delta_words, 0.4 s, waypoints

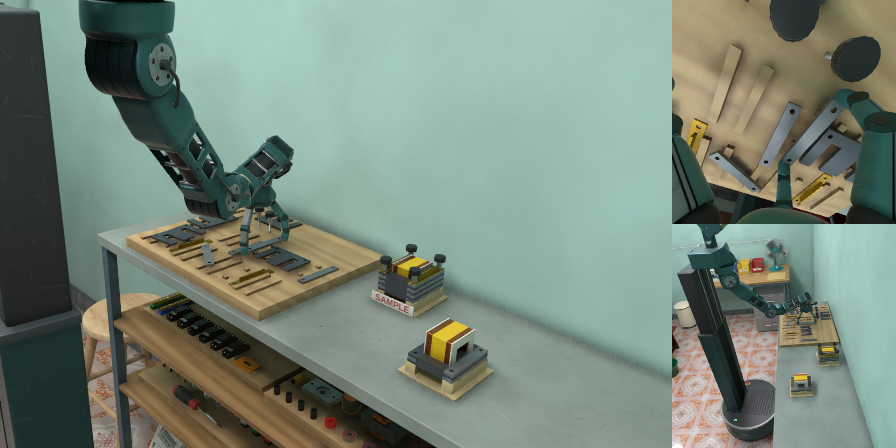R -170 616 1467, 0 100 0, 73 1 -68, 148, tips 0 -116 131, 63 36 152, -63 36 153. Base. Camera 665, 2 36 93, 100 -5 0

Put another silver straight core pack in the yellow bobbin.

R right 101 up 47 near 17 tipaway 7 ccw 21 tipright 6 close 5t500499500i489494502m511494502 B500500500
